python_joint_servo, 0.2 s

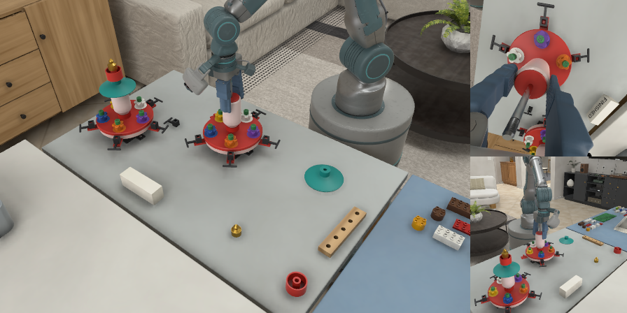R joints 28 13 111 1 55 52, 459 -221 914, -1 0 -100, 99 16 -1, 54. Torso joints 35. Base. Camera 1216 465 1640, -56 -49 -67, -64 77 -3
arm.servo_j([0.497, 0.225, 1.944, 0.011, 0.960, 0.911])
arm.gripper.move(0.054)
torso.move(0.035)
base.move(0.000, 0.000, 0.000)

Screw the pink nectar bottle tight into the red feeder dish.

arm.servo_j([0.521, 0.232, 1.934, 0.008, 0.953, 1.388])
arm.gripper.move(0.045)
